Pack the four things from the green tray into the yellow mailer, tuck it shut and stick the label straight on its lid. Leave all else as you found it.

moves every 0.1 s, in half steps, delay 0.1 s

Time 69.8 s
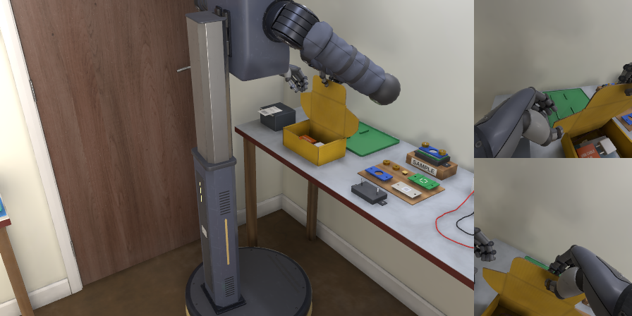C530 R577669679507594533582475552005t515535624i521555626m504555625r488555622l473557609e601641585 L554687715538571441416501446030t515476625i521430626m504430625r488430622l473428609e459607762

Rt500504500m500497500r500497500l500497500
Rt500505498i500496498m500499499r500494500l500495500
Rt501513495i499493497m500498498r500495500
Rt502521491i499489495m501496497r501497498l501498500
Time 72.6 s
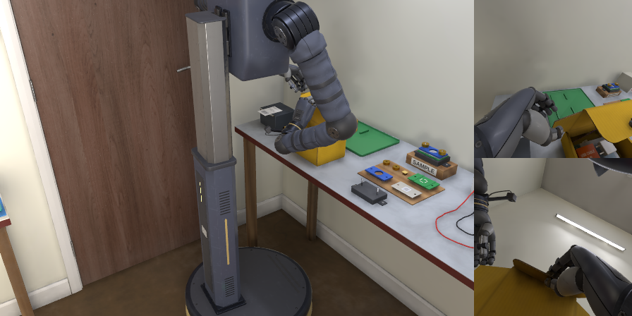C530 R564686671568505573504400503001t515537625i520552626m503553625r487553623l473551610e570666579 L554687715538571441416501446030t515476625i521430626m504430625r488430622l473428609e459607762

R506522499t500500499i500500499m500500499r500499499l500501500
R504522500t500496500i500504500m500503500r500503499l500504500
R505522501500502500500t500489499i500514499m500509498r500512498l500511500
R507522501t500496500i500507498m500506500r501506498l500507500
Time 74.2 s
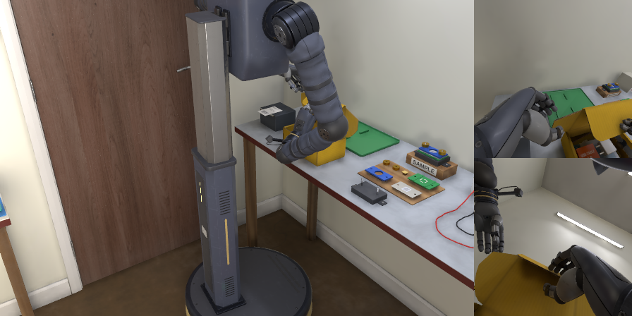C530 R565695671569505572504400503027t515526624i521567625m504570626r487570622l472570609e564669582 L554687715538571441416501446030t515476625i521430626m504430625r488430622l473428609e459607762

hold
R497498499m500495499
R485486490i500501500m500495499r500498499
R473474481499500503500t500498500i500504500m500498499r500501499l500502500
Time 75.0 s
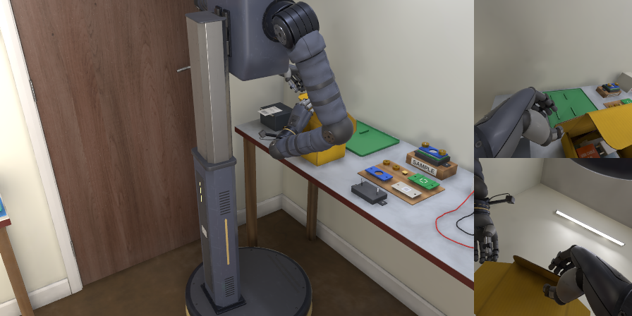C530 R559689663566514574514401507029t515524624i521569625m504568625r488569621l472572609e566667574 L554687716538571441416501446030t515476625i521430626m504430625r488430622l473428609e459607762

R552490417480482558500r500501500
R560484427480480558500e570406393
R565480440480482558500m501500500e569390403
R573478454478486559500m500501500e556382413
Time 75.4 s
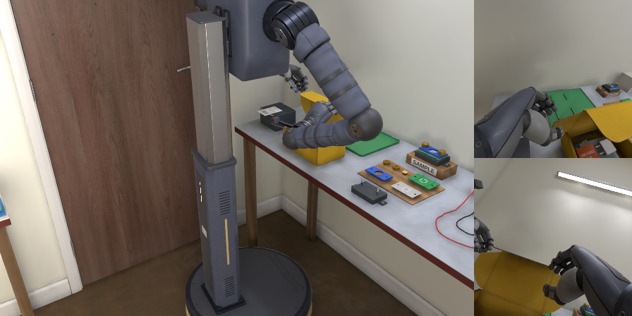C530 R570687646541550576551418526029t515524624i521569626m504568624r488570621l472572609e580652549 L554687715538571441416501446030t515476625i521430626m504430625r488430622l473428609e459607762

R581476468479488560500m500501501e544378424
R586476481481490559500e533380437
R592482491481490559500e524392457
R589490502485490559500e521412476
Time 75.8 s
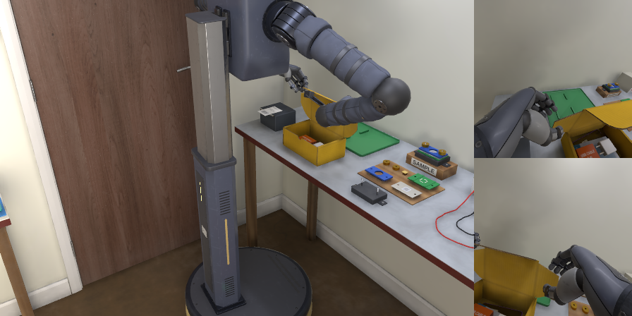C530 R586683640506573568578454542030t515524624i521569625m504569625r488570621l472572609e590626532 L554687715538571441416501446030t515476625i521430626m504430625r488430622l473428609e459607762

R574504513488488555500
R555516519491488549500
R532522521495490540500
R515522514497492527500
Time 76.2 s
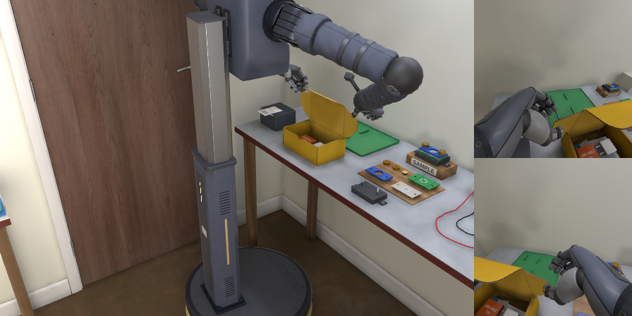C530 R600685642471573562585490552030t515524624i521569625m504569625r488570621l472572609e595612531 L554687715538571441416501446030t515476625i521430626m504430625r488430622l473428609e460606762

R504514507498496513500
hold
R497500499500500500500
hold
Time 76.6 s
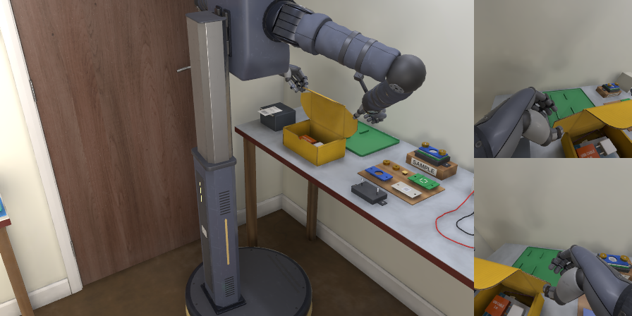C530 R601687644463571560584499554030t515524624i521569625m504569625r488570621l472572609e598612534 L554687715538571441416501446030t515476625i521430626m504430625r488430622l473428609e460606762

R500500500
R499504503t500501500r500499500l500499500 L502504496t500499500i500501500m500501500
R492514509500502500500 L507514489502500499500
R486522515i500499500m500499500 L513522483i500502500m500501500r500501500l500501500
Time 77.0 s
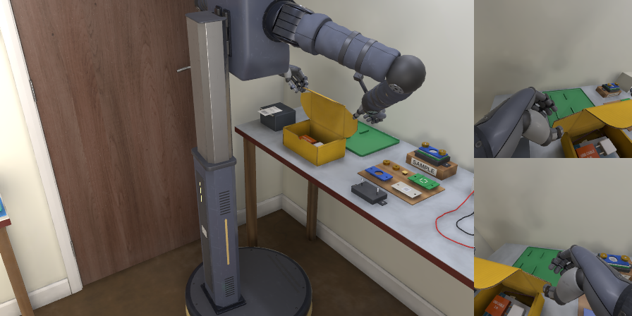C530 R600688644463571560584499554030t515525624i521569625m504569625r488570621l472571609e598612534 L555688715538571441416501446030t515475625i521431626m504431625r488430622l473428609e460607762

R483524519502502499500t501505499i500496499m500498499r500499500 L515526482502502499500m500501500
R483524519501502497500t500501500i500499500m500499500r500499500l500499500 L515524482t500499500m500501500r500501500l500502500
R485526518t500505499i500497499m500498499 L514524480499502498500m500501500
R488520516502502499500t500499500i500501500m500500501 L512520484
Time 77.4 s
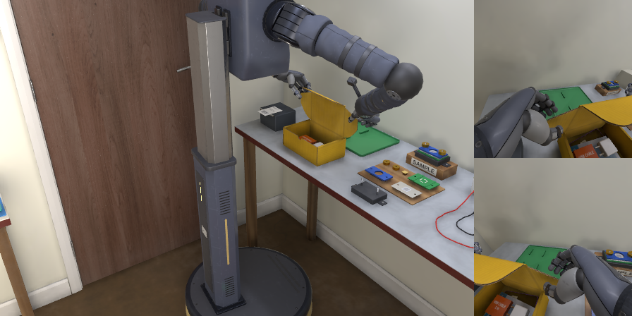C530 R597693648464571561585498553025t515527624i521567625m504568625r488568621l472571609e598618538 L558693711538571441415502447027t515474625i521432626m504432625r488431622l473430609e463614761

R493510508 L506512490
Rt500498501 L501504497502500499500
hold
Rt500503500i500497500m500494499r500496500l500495500 Lt500494500i500506500m500505500r500505500l500505500
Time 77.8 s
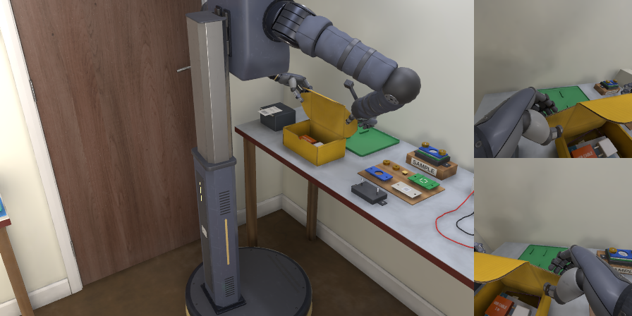C530 R595695650465570562585497552026t515527624i521567625m504568626r488568621l472570609e598621540 L559696709539571441415503448027t515474625i521432626m504432625r488432622l473430609e465617760

Rt500505500
Ri500496500m500494499r500496500l500495500 Li500506500m500505500r500506500l500505500
Rt500504500i500496500m500495500r500496500l500495500 Lt500495500i500507500m500505500r500506500l500505500
Rt500503500m500496500r500496500 Lt500495500i500506500m500505500r500506500l500505500
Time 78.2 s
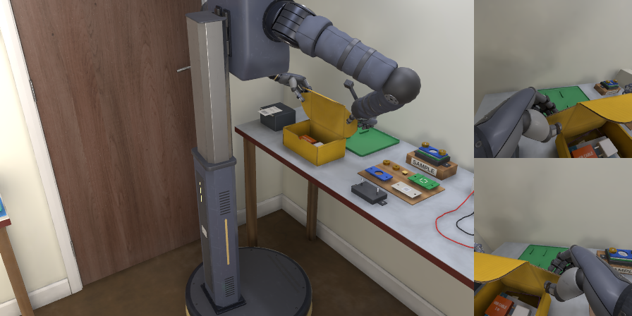C530 R595695650465570562585497552017t515531624i521564625m504561625r488564621l472565609e598621540 L559696709539571441415503448015t515468625i521439626m504438625r488437622l472436609e465617760

Rt500504500i500496500m500496500r500496500l500496500 Lt500495500i500507500m500505500r500506500l500505500
Rt500504500i500496500m500495500r500495500l500496500 Lt500495500i500507500m500505500r500506500l500505500
Rt500504500i500496500r500495500l500496500 Lt500495500i500506499m500505500r500506500l500505500
Rt500504500i500496500m500495500r500495500l500496500 Lt500495500m500505500r500505500l500505500
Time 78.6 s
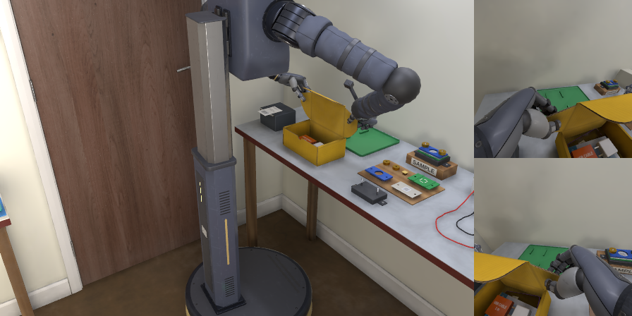C530 R595695650465570562585497552007t515535624i521559625m504556625r488558621l472560609e598621540 L559695709539571441415503448003t515463625i521446626m504444625r488445622l472442609e465617760

Rt500504500i500496500m500495500r500495500l500496500 Lt500498499i500504499m500503500r500504499l500505500
Rt500504500i500496500r500495500l500496500 Lt500493497i499506498m500500499r500502499l500507500
Rt500499500i500496500m500500499l500496500 Lt501487495i499509497m500501498r500502499
Ri500496500m500501499 Lt501483494i499510496m500502498
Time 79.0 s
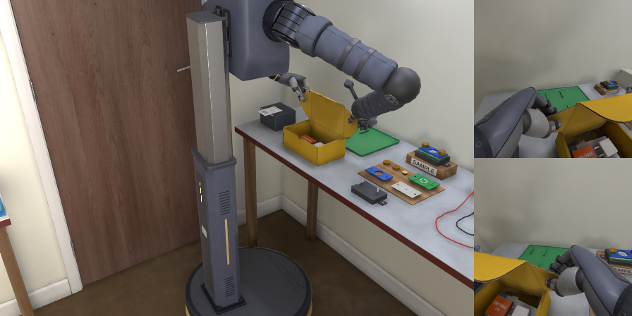C530 R596695650465570562585497552001t515537625i521554625m504552626r488553622l472555609e598621540 L559695709539571441415503448000t515462625i521448626m504447625r488448622l472449609e465617760

Rt500507498i500499499m500497499r500496500l500496500 Ll501501500
Rt501513496i500497498m500495499
Rt501518494i499495497m500494498r500498499 Lr500502499
R497500499500506500500t501516494r501497499 L499498498500494500500i499511496
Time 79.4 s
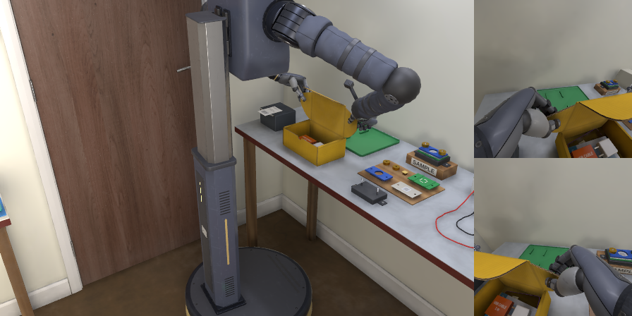C530 R595695650465570562585497552000t516538625i521553625m504551626r487550622l472550609e598621540 L559696709539571441415503448000t515461624i521448626m504447624r487448622l472451609e465617760

R491500496500520500500 L493500495500482500500e504504500
R487500494500530500500t501515495i500495498 L488500491498470501500
R484502493501534502500 L486500487497466499500
R484502493501534502500r500497498 L486500487499466498500
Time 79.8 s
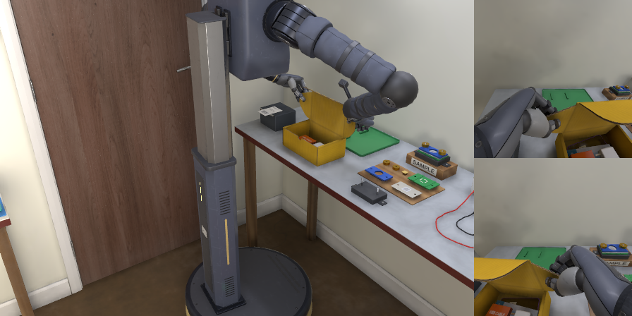C530 R594695649475571566593497538000t515539624i520553624m503552625r488551623l472550609e597624539 L558695708548571447424503435000t515461624i522448626m504447624r487447622l473451609e466619760

R484502496501536502500e491532512 L490500487500466500500
R485502497501536502500 L492500486500466500500
R483502498501534502500 L492500486499466498500t502485495i498509496r501505498
R484502500500534500500 L493502483497466499500
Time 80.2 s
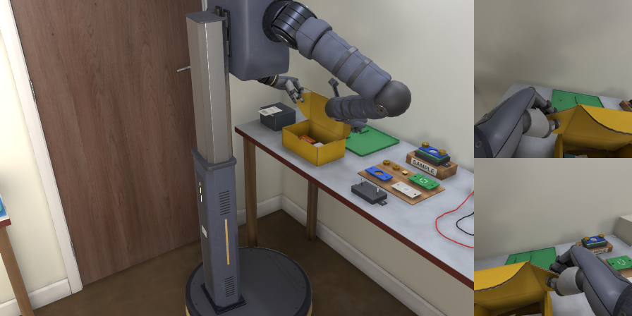C530 R591695648493570571599497512000t515539625i521552624m503552626r487551622l472550609e594631541 L556695707560570461443503418000t515461624i522449626m504447624r487446622l473451609e466626757

R484502500500536500500 L495502482498466501500e517554474
R483502503503536501500 L495502482500464500500e520558470
R484502504503534501500 L497502483499464498500
R486502503501534502500 L499502482499466498500
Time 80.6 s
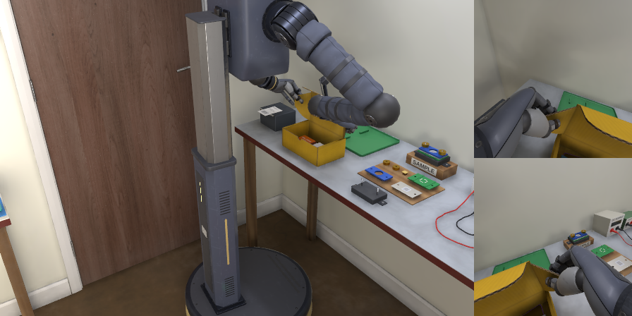C530 R588695648512569571599497486000t515539625i521553624m503552626r487551622l472550609e590641547 L554695704568570478467503406000t515461625i520448626m504447624r487446622l473451609e469637752

R485502506501534502500 L499502482499466498500
R483502507501536502500e452560537 L501502481497466499500e507562443
R484502509501536502500e436564534 L502502483497464499500e499564434
R486502508500530500500t500509497i500498499m501496498r501498499e441554529 L502502483499470498500t501491497i500506498m500501499r501503499e495556434
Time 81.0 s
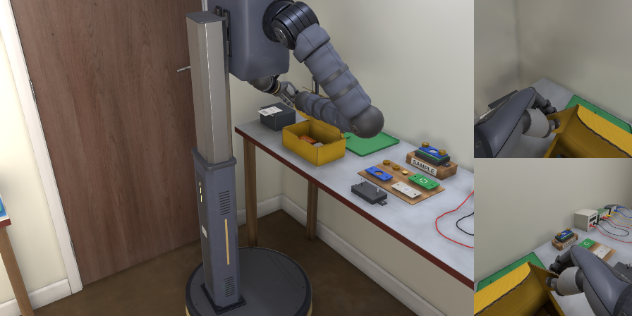C530 R586695649529569566592498461000t515539625i521553624m503552625r487551622l472550609e582653554 L554695701572569495492502400000t515461625i520448626m504447624r487447622l473451609e471649742

R485502506502516499500t500501500i500499500m500499500r500499500e457534518 L501500481500484500500t500498500i500501500m500501500r500501500e493536451
R484500509t500499500i500501500m500501500r500501500l500501500e470520508 L501500481t500501500i500499500m500499500r500499500l500499500e491522468
R482500513t500497500i500502500m500503500r500503500l500503500e474516508 L502500478t500503500i500498500m500497500r500497500l500497500e491518473
R480500514t500499500i500499500m500500499r500501500l500501500e474516510 L504500475t500501500i500502499m500500499r500499500l500499500e493516472
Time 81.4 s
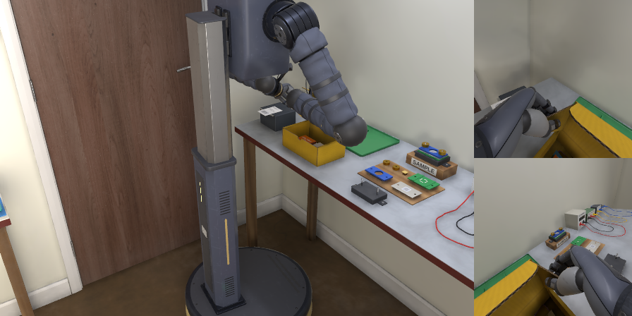C530 R583695650536569563587498452001t515538625i521555625m503553626r487551622l472551609e572661558 L554696698572570503502502400001t515462625i520445627m504445625r487447622l473451609e469658732

R478500515t500498500i500500499m500501500r500502500l500502500e474516510 L506500474t500502500i500502499m500499500r500498500l500498500e495516471
R481500515t500494500i500504499m500508500r500508500l500508500e474516510 L507500475t500506500i499492500m500494500r500492500l500492500e495516471
R483500519t500491500i500511499m500512500r500511500l499513500e475516512 L508500477t500510500i499488499m500490501r501492499l499481501e495516471
R484500521t500496500i500505499m500507500r500508500l500510500e476514514 L510500478t500504500i500494498m500496501r500494500l500489500e497516470
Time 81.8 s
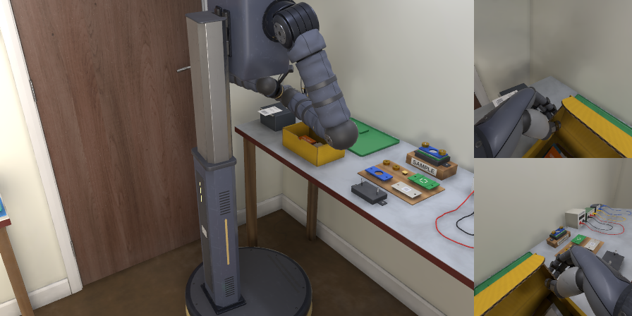C530 R579695653536569563587498451012t515534625i521562626m503558626r487557622l472556609e567664560 L554696693572570503503502400012t515466625i520437627m504441624r487441622l473445609e468661726

R486500520t500493500i500508499m500508500r500509500l500511500e476514514 L510500478t500507500i501494496m500493501r500492500l500490500e498514471
R488500516m501505500r500507500l500508500e478510510 L509500483m500494500l501494499e498512476
R494500510l500506500 L506500490i501500497m500494500
hold
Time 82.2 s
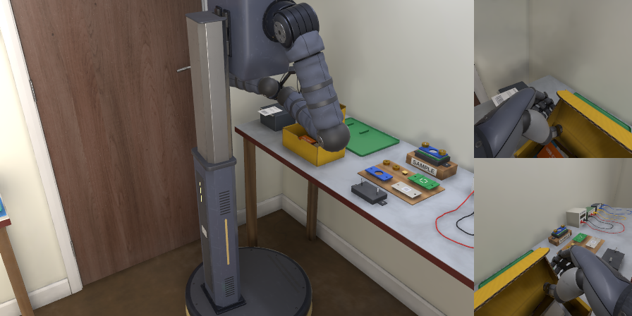C530 R576695656536569563587498451030t515526625i521575625m504568625r487568622l472570609e561667563 L556696689572569503503502400029t515473625i520426624m504432625r487432622l473431609e467664720

Ri500497500 Li501506499m501500500l500499500
Ri500495500 Li501507500m500501500
Ri500494500 Li501508501
R502500496500498500500t500499500m500501500r500501500l500501500 L498498504t500501500i501506501m500499500r500499500l500499500
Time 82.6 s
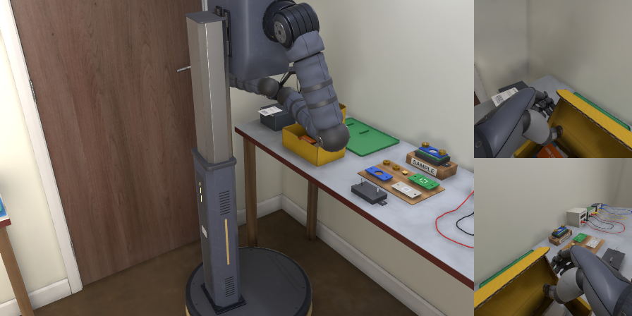C530 R576695656536569563587498452032t515525625i521575625m504568625r487569622l472571609e561667563 L556696689572569503503502400030t514475625i521427624m504431625r487431622l473429609e467664719

R512498481500494500500e497490467 L490498519500506500500i500507500m500499500e473484518
R521494465500486500500i500495500e504478438 L480494534500514500500e453464538
R522482450500472500500 L467482544502528499500
R521472444499460498500t500494500i500504500m500506500r500506500l500506500 L461470545502540499500t501506500i500497500m500495500r500494500l500494500
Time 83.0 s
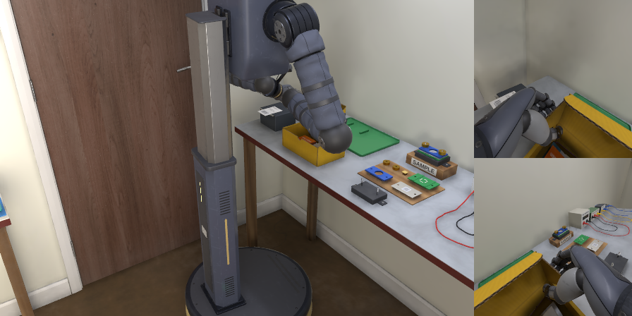C530 R579695651531569565591498458031t515524625i521570625m504569626r487570622l472572609e561665556 L553695694572569497495501400029t514475625i522433625m504431625r487430622l473428609e462661723

R520468442499452498500i500507500 L461462541499546498500i500493501m500494500
R520474450501448497500i500506500 L474460535495550496500i500492501
R521488465502446499500i500502500 L503468530492554498500
R523502480504448502500 L531478526489556501500
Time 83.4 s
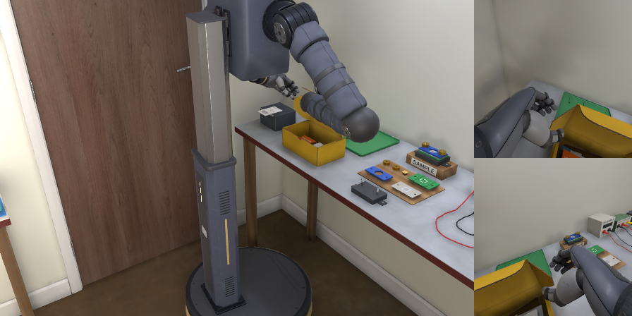C530 R582689640507569572600497494042t515519625i521576625m504575626r487576622l473577609e573645533 L546687701568568471460500408040t515481625i522426625m504425625r487425622l473423609e453636746

R527508491508450507500e532418463 L544488525487552505500
R527510499510450510500 L544496528485548506500
R527510503511452512500 L536500528483546503500
R526510506513456511500 L528504525483544498500
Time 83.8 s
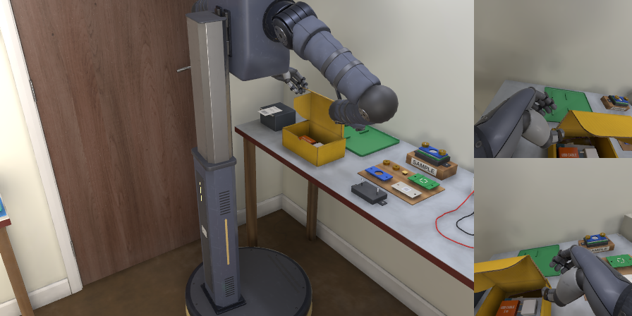C530 R587690638475564573595501532042t515518625i521576625m504575626r487576622l473577609e580627524 L554684705548565441429490431041t515481625i522425625m504425625r487424622l473423609e456616758

R523510508513458511500 L520508523481542495500
R521510509514460513500e495526512 L516512521480540493500
R523510512514460513500e502536524 L512514516481540490500e510536494
R524506518518458511500e515540538 L510514513481542488500e521544493
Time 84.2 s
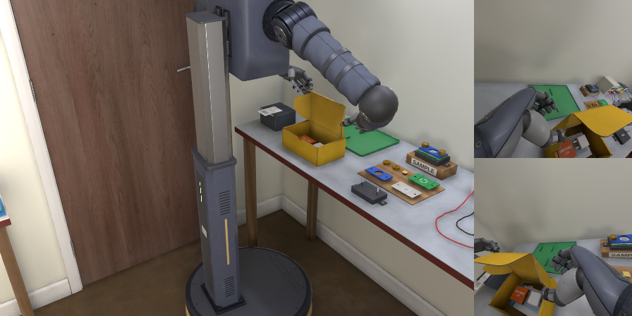C530 R591692640448553567580504559042t515518625i521576625m504575626r487576622l473577609e580627524 L557686709528553420410485458041t515481625i522425625m504425625r487424622l473423609e458615759

R522510522515452510500e528542558 L512516509482546485500
R520508530515448510500e538542575 L510524501482548485500
R513506539512448509500 L512526489486548483500
R504504544508452507500 L514526480491544484500
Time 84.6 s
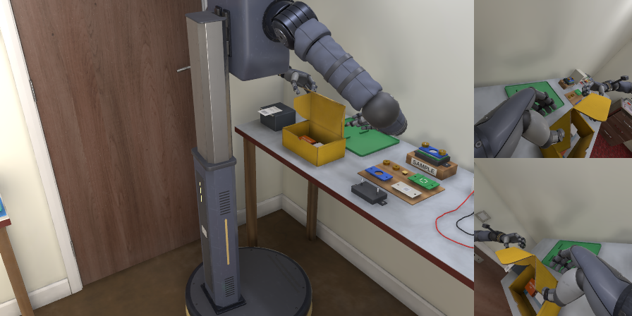C530 R594693644423541548553501585042t515518625i521576625m504575626r487576622l473577609e586636536 L559690710504540408400493493041t515481625i522425625m504425625r487424622l473423609e465626757

R498504540506460506500 L511520480493538488500
R494502533505470504500 L507512484494528494500
R494500517 L504506491496514498500
R498498504500496500500
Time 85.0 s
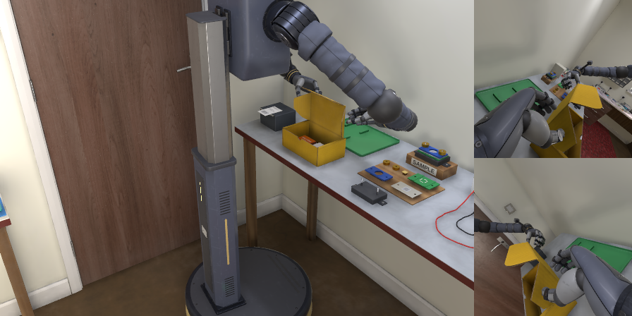C530 R594694652411536528529498596042t515518625i521576625m504575626r487576622l473577609e594642555 L561694707484536408402501518041t515481625i522425625m504425625r487424622l473423609e477637753

hold
hold
R492502502501500502500 L498500488
R483502507 L496500477500498500500
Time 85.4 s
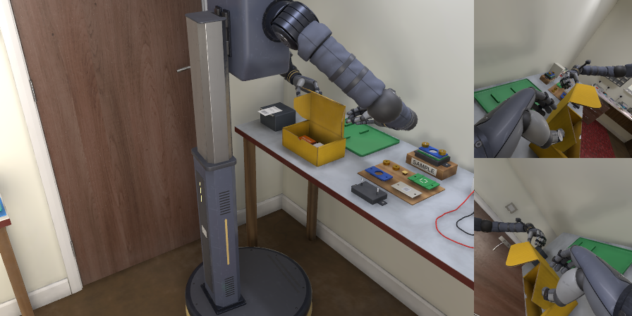C530 R593693652411536527529498596042t515518625i521576625m504575626r487576622l473577609e594642556 L560694706483535408402501518041t515481625i522425625m504425625r487424622l473423609e478638753

R478502510500498500500 L496500472
R478500510 L497498474500498500500
R481500511 L501500477
R485500513 L504500479
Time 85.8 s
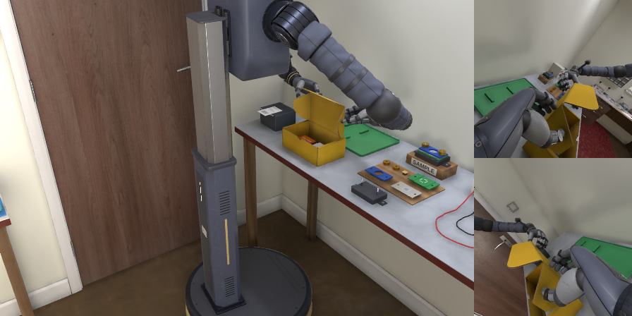C530 R589694654410536526528498596042t515518625i521576625m504575626r487576622l473577609e593643556 L560694700484535408401501517042t515482625i521425625m504425625r487424622l473423609e477638753

R488500516 L507500480i499500500
R488498516 L511498482
R491498517t501501499 L512500484t500499499
R492500514t501502499 L509500483502500499500
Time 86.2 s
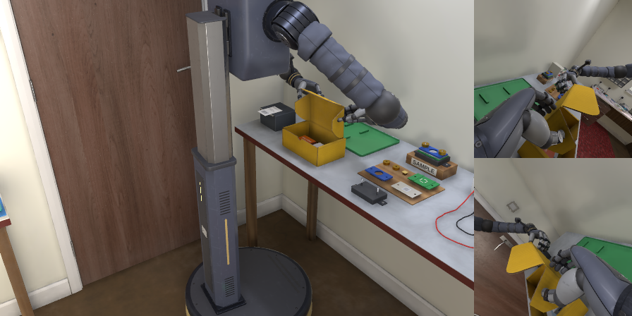C530 R586694657410536526528498596044t514517625i521576625m504575626r487576622l473577609e593644557 L562694697484535408401501517044t515484625i521425625m504425625r487424622l473423609e478639752

R486502503507500492500 L496502484508500491500t500497499
R479504491512500481500t501504500 L482504485512500481500
R475506484514500476500t501503500m500499500r500497500l500498500 L474506483514500476500t500496500i501500500
R472508484514500476500t500506500i500497500m500498500r500494500l500494500 L474508483514500476500t500496500
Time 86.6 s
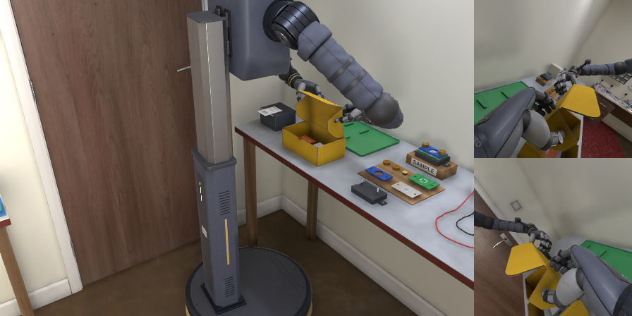C530 R583695657414542528527490596044t515516624i521576625m504575626r487576622l473577609e592645556 L560694694488542410402509517044t515484624i521424625m504425625r487424622l473423609e476639752

R475510484515502478500t500507499i500496499m500498499 L477512483515500478500t500496500
R476514486515500478500t500507499i500495499m500498499r500496500 L478514485515500478500t500496500
R479516487514500476500t500507499m500498499l500498500 L478516485514500476500t500496500
R479516487514500476500t500504500i500497500m500499500 L478516485516500475500t500496500i500502500
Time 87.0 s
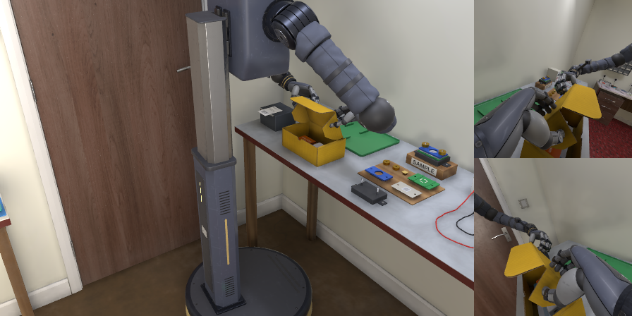C530 R578697654422553534524475594040t515519624i521575625m504573625r487570622l473572609e587646550 L555697691497553416405524519043t515482624i522424625m504425625r487424622l473423609e469639750

R479518487515500478500t500502500i500498500 L480518486516500475500
R480520489513500479500t500501500i500499500 L481520488515500478500i499502500
R481522490513500479500t499500500 L484520488515500478500i499502500
R482522489514500476500 L485522490515500478500
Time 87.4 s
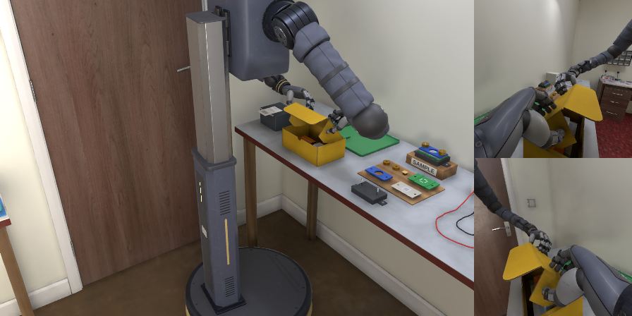C530 R575701652433562540519461590040t515519624i521574625m504573625r487569622l473571609e582648545 L552701688507563422411538523043t515482624i521424626m504424625r487424622l473423609e463641747

R483524491514500476500i499500500 L485522490514500476500i499502500
R484524493515500478500m500500501 L486524492514500476500
R487526494515500478500t501501500 L488524491515500478500e477522467
R488526495513500479500t501501500 L491524492514500480500
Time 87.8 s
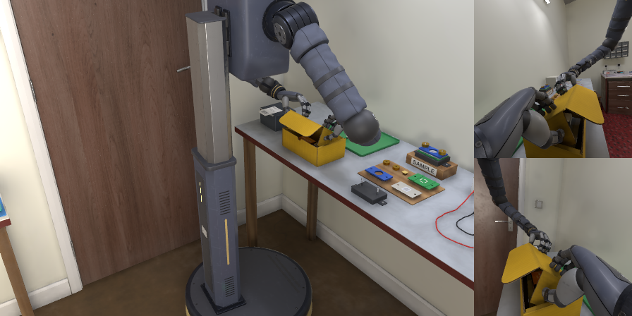C530 R572706650444568548511449585041t514518624i521574625m504574625r487569622l473571609e576650542 L549706687519568429419551528042t515482624i520424626m504424625r487424622l473423609e458644742

R494518497506500487500 L495516496509500488500i500502500
R497508499m500499499 L499506498
Rt501501500 Li501502499
hold
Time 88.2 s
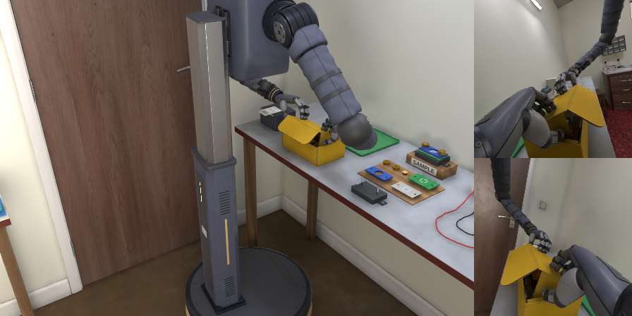C530 R571709649450570551506444583042t514517624i521574625m504574626r487570622l473571609e571652541 L548709686524571433423556531042t514482624i520425626m504424625r487424622l473423609e455647738

R501500502498500504500 L501500502498500501500i501501499
R508488502490500515500 L505492504493500508500m500501500
R518474504482498529500 L507482508488502519500
R534464499477498541500 L510478513485502522500m500502499
